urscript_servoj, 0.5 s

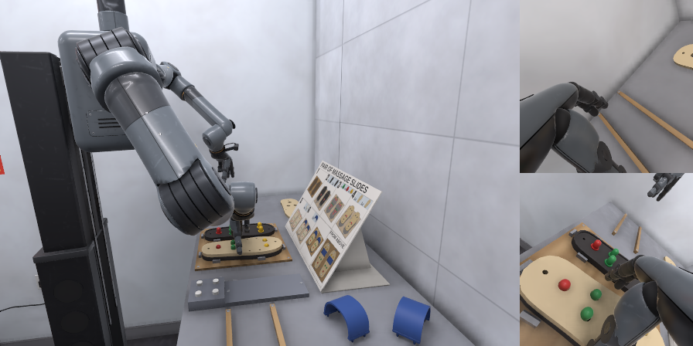R joints 23 41 -77 113 34 -38 -5, 328 35 52, 0 4 -100, 13 99 4, 96, tips 17 -13 122, 29 107 123, 6 107 125, -13 40 67. L joints 60 98 -97 127 -141 72 -50, 360 404 172, 0 0 -100, -40 -92 0, 96, tips 17 12 122, 29 -106 124, 6 -107 125, -13 -40 67. Torso joints 816. Base. Camera 174 -812 479, 26 94 -23, 96 -27 -3
servoj([0.3985, 0.7151, -1.3507, 1.9709, 0.5969, -0.6681, -0.0924]) # right
rq_move(0) # right
set_thumb([0.017, -0.013, 0.122]) # right
set_index([0.029, 0.107, 0.123]) # right
set_middle([0.006, 0.107, 0.125]) # right
set_ring([-0.013, 0.040, 0.067]) # right
servoj([1.0458, 1.7108, -1.6936, 2.2174, -2.4587, 1.2524, -0.8659]) # left
rq_move(0) # left
set_thumb([0.017, 0.012, 0.122]) # left
set_index([0.029, -0.106, 0.124]) # left
set_middle([0.006, -0.107, 0.125]) # left
set_ring([-0.013, -0.040, 0.067]) # left
set_torso([0.816])
set_base([0.000, 0.000, 0.0000])

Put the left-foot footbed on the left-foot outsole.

servoj([0.5028, 1.0918, -1.3269, 2.2650, 0.8977, -0.6414, -0.2642]) # right
set_thumb([0.017, -0.014, 0.122]) # right
set_middle([0.006, 0.106, 0.125]) # right
set_ring([-0.013, 0.040, 0.066]) # right
servoj([1.0455, 1.7111, -1.6938, 2.2162, -2.4586, 1.2508, -0.8667]) # left
set_ring([-0.013, -0.040, 0.066]) # left
set_base([0.000, 0.000, -0.0004])
